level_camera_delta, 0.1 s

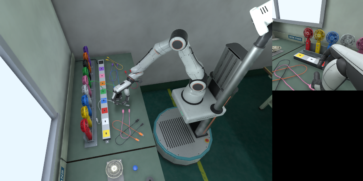R -131 1045 725, -6 83 -56, -93 -25 -28, 6, tips 24 47 155, 25 87 156, 9 61 105, -14 57 94, -30 56 84. Base. Camera 1137, -1 77 64, 100 1 0

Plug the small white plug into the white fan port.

R504505508505482500501t500500500i500500500m500500500r500500500l500500500 B500500500
